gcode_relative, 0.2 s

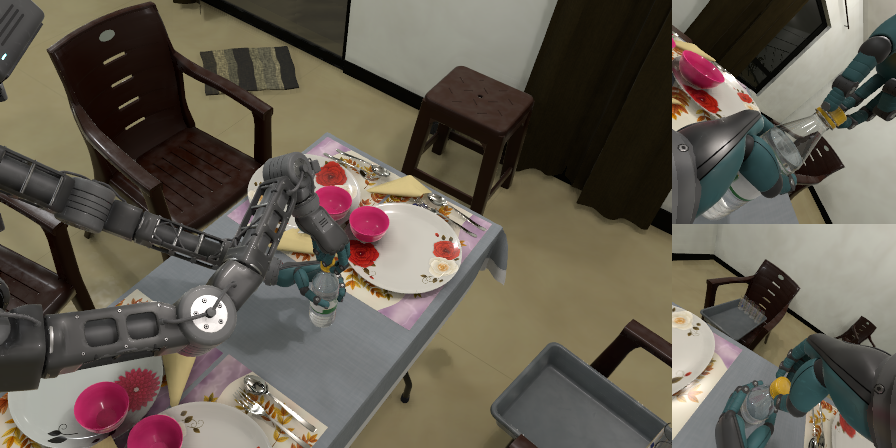R 675 -142 956, 1 -1 -100, 37 -93 1, 22, tips 12 28 124, 24 64 125, 5 67 125, -10 43 55. L 681 -168 853, 20 -97 -11, -98 -20 0, 27, tips 14 -23 123, 21 -67 124, 5 -64 123, -12 -71 120. Base. Camera 178 -882 2026, 38 56 -73, 87 -49 8

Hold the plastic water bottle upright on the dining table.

T1 G91 G1 X0.1 Y0.3 Z-0.1 A0.1 B0.0 C0.1 S7.5
T1 M100 (thumb) -0.2 -1.5 0.9
T1 M100 (middle) 0.2 1.1 0.3
T2 G91 G1 X0.0 Y0.0 Z0.0 A0.0 B0.0 C0.0 S12.2
T2 M100 (thumb) 0.4 1.6 0.9
T2 M100 (index) 0.1 -1.3 0.4
T2 M100 (middle) 0.3 -1.3 0.9
